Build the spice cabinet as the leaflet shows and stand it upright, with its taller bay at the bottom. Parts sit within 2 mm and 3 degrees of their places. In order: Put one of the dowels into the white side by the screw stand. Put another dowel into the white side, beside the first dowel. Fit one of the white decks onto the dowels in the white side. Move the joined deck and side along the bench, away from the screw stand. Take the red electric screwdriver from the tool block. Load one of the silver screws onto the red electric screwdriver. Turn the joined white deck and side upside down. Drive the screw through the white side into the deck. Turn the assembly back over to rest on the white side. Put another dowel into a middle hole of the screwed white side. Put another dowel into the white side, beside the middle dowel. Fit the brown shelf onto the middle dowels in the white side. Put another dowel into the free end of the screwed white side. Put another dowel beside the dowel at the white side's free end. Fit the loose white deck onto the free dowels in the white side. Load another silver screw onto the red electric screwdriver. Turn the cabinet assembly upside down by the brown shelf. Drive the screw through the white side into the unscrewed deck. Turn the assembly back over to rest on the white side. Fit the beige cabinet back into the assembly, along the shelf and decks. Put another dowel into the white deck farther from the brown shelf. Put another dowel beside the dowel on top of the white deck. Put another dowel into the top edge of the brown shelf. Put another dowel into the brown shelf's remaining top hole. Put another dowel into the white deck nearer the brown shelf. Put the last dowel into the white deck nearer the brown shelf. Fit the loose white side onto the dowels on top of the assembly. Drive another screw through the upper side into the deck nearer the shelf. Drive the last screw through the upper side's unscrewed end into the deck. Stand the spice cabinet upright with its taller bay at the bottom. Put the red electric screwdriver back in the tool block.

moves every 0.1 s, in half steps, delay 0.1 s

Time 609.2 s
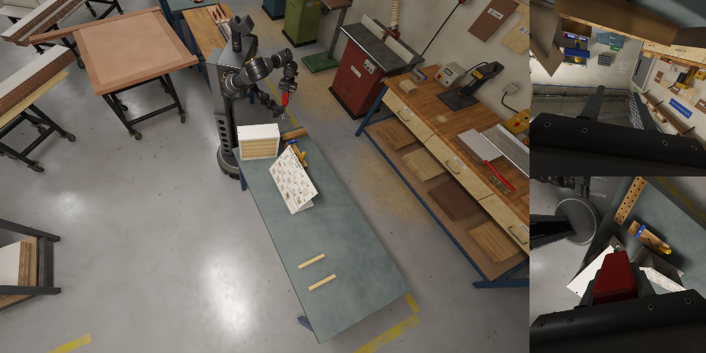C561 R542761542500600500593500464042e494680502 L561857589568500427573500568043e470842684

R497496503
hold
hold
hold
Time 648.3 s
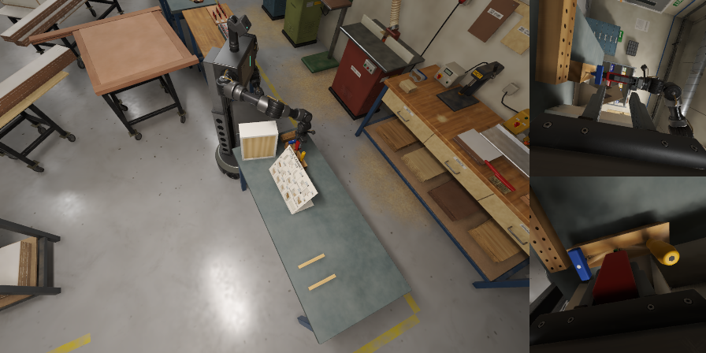C561 R577847509500600499537499407042e522748504 L545845584561499421500400501040e483840699

R499520502
R499508502
hold
hold
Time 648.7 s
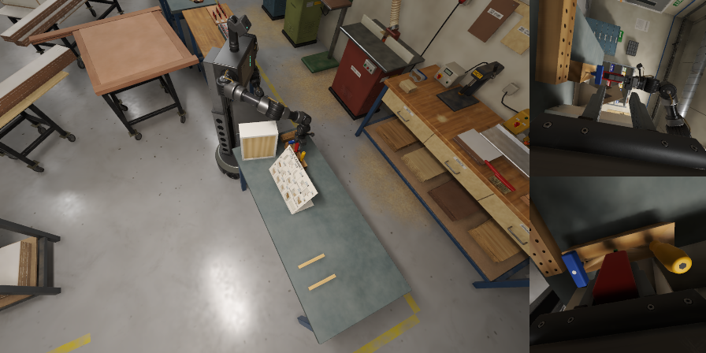C561 R577850509500600499537499407042e523750504 L545845584561499421500400501040e483840699

hold
R498498501
R498504501
R498508501
R499510502
R499510502
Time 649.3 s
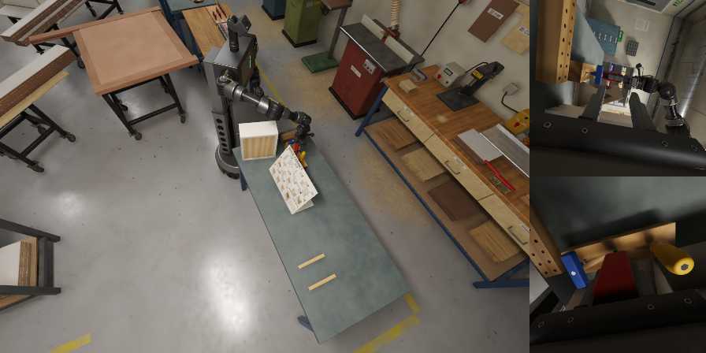C561 R577852509500600499537499407042e523752505 L545845584561499421500400501040e483840699

R499510502
R498498501
hold
hold
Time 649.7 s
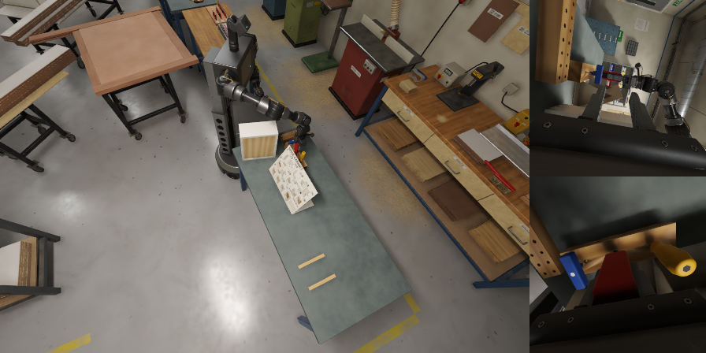C561 R577852509500600498537498407042e523752505 L544845584561499421500400501040e483840699

hold
hold
hold
R498500501501500502522
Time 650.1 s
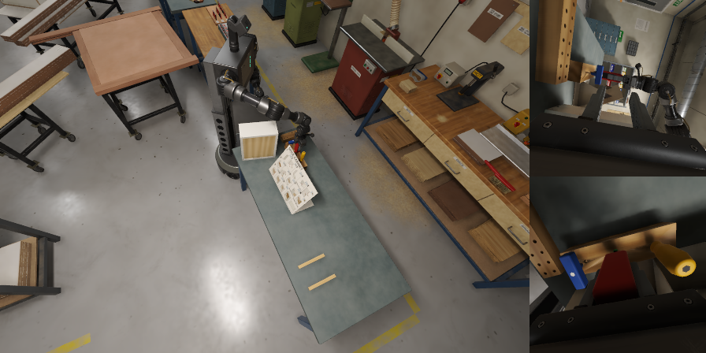C561 R577852509500600499537499407042e523752505 L544845584561499421500400501040e483840699

hold
hold
R500498500
R500484500
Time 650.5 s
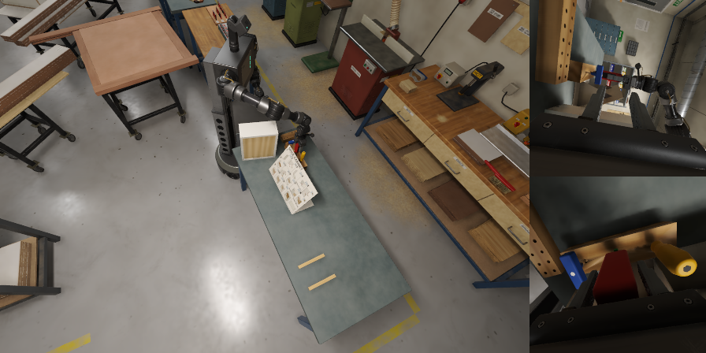C561 R577852509499600499537499407064e523752505 L544845584561499421500400501040e483840699

R500456500
R502428499
R502412499
R500404500500500500512
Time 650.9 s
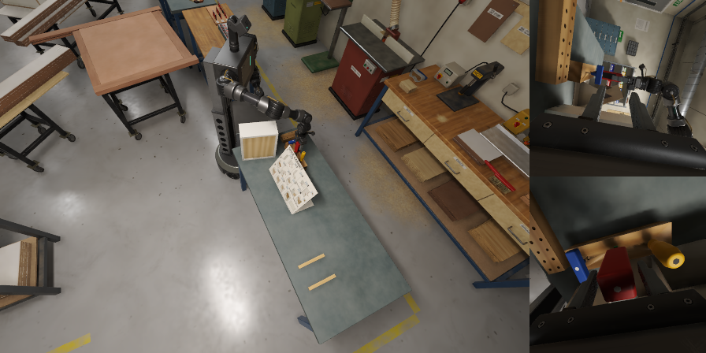C561 R577840509500600499537499407064e522743503 L544845584561499421500400501040e483840699

R500400500
R501398502500500500535
R500396500
R500408500500500500526
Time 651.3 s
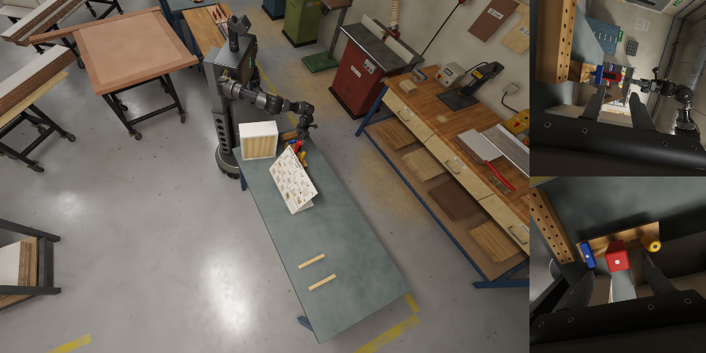C561 R577823509500600499537499407091e519730501 L544845584561499421500400501040e483840699

R500424500
R500454500
R500478500
hold
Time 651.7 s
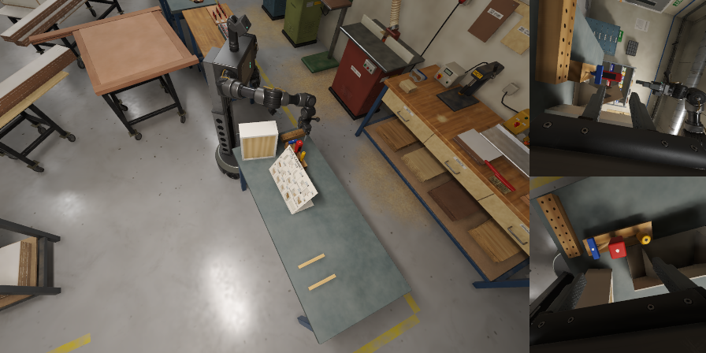C561 R577809509500600499537499407110e518724502 L544845584561499421500400501040e483840699

hold
hold
hold
hold
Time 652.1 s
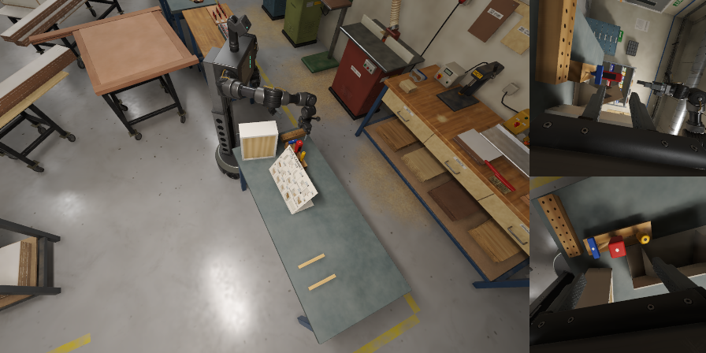C561 R577809509500600499537499407110e518724502 L544845584561499421500400501040e483840699

hold
hold
hold
hold
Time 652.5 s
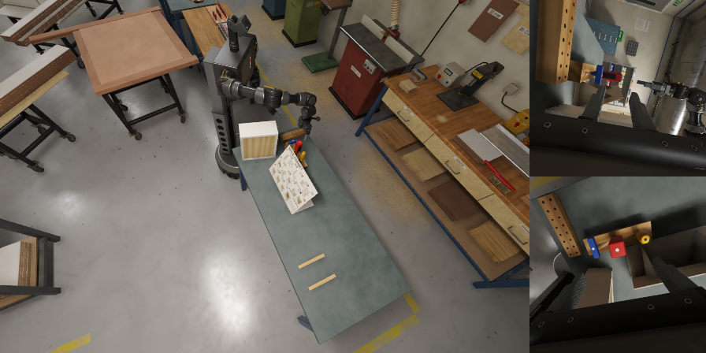C561 R577809509500600499537499407110e518724502 L544845584561499421500400501040e483840699

hold
hold
hold
hold
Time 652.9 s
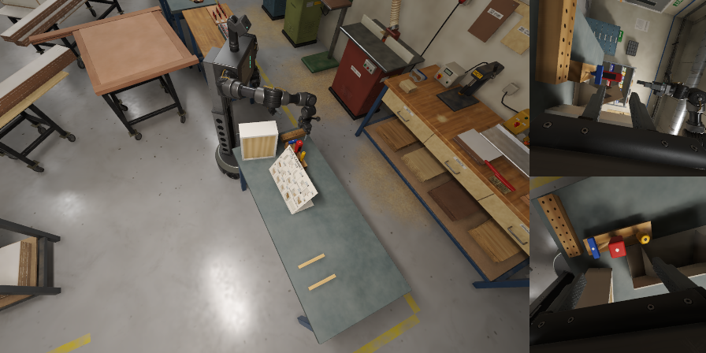C561 R577809509500600499537499407110e518724502 L544845584561499421500400501040e483840699

done
